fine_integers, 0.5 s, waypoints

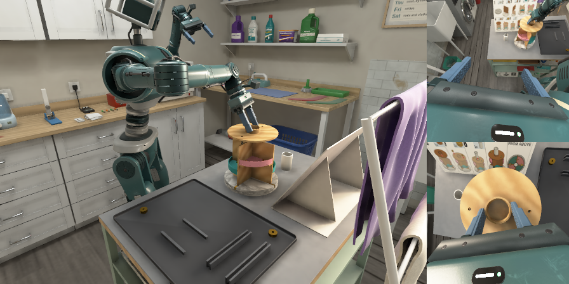R 490 -246 236, 42 -20 -88, -43 -90 -1, 55. L 277 283 538, 61 -48 -63, -75 -62 -26, 110. Base. Camera 382 -1131 532, -4 93 -37, 100 3 -1
48956,-24570,23596,28829,-6561,7145,5530,27659,28326,53792,23825,-13026,12790,11000,0,0,0

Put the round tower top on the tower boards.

49070,-24418,22283,28829,-6559,7169,4537,27633,28307,53809,23812,-13030,12794,11000,-17,-18,0
